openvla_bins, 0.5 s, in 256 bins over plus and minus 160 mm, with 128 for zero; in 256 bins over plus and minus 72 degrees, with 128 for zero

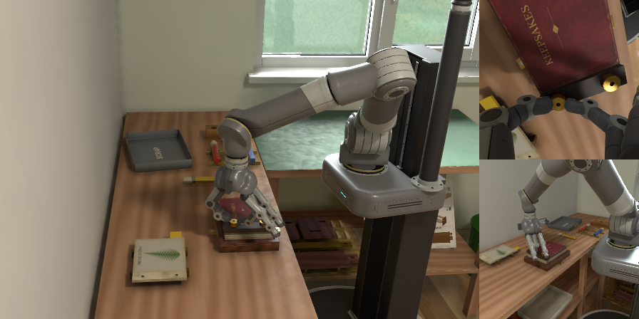R -14 173 1604, -3 91 42, 94 17 -29, 16, tips 0 -21 157, 30 122 160, 0 18 160, -30 126 155. Base. Camera 913, 3 -91 -42

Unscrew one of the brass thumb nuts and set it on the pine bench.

128 128 128 131 55 94 2 128 128 128 128 128 128 128 128 128 128 128 128 128 128 128
